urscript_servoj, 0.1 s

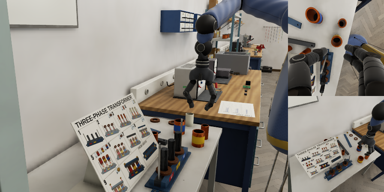R joints 113 42 -117 139 -69 3 -12, 508 -184 204, -1 1 -100, -96 -27 0, 49, tips 0 -37 177, 15 34 178, -15 35 178. Torso joints 796. Base. Camera 64 910 551, 55 -79 -26, -82 -57 1
servoj([1.9782, 0.7305, -2.0495, 2.4304, -1.2093, 0.0531, -0.2075])
rq_move(174)
set_thumb([0.000, -0.037, 0.177])
set_index([0.015, 0.034, 0.178])
set_middle([-0.015, 0.035, 0.178])
set_torso([0.796])
set_base([0.000, 0.000, 0.0000])

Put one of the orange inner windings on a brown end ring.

servoj([1.9701, 0.8043, -2.0827, 2.4286, -1.2269, 0.0175, -0.2523])
set_middle([-0.015, 0.035, 0.179])
set_torso([0.795])
